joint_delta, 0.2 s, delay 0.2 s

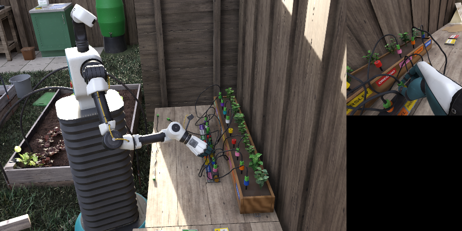R joints -4 34 92 -16 -47 122, 489 -511 73, 74 6 -67, 11 -99 3, 1, tips 16 35 124, 16 56 125, 7 45 63, -10 43 56, -22 42 51. Torso joints 420. Base. Camera -161 -1841 1066, 29 84 -47, 93 -35 -6

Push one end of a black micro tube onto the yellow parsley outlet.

R479465423264589744499t503526489i506473487m500500500r500500500l501499501 B500500500
